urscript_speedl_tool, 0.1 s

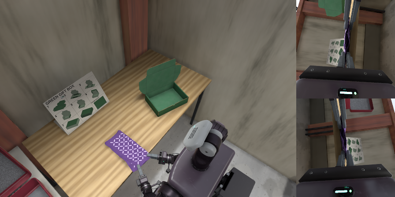R 22 1281 546, -99 0 17, 1 -100 4, 5. L -45 1283 467, -35 1 94, 4 100 1, 4. Base. Camera 2073, 1 77 64, 100 -1 0

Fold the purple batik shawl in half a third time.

speedl(in_tool([-0.015, 0.050, 0.027, 0.44, 0.02, 0.26]), a=5) # right
rq_move(255) # right
speedl(in_tool([-0.016, -0.053, 0.029, -0.42, -0.01, -0.25]), a=5) # left
rq_move(255) # left
set_base([0.000, 0.000, 0.00])
